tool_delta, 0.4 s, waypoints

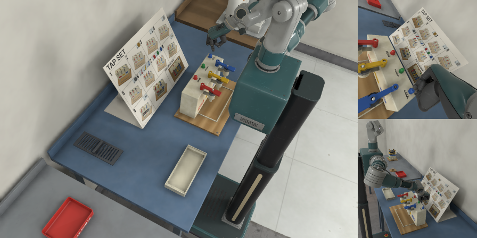R 240 1013 1185, 1 100 -1, -99 1 -10, 0, tips 21 45 80, 17 48 124, 6 43 75, -10 40 67, -22 39 60. Base. Camera 2042, 5 80 59, 100 -7 0

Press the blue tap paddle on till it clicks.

R513497501499500440500t500500500i500501501m500500500r500500500l500500500 B500500500
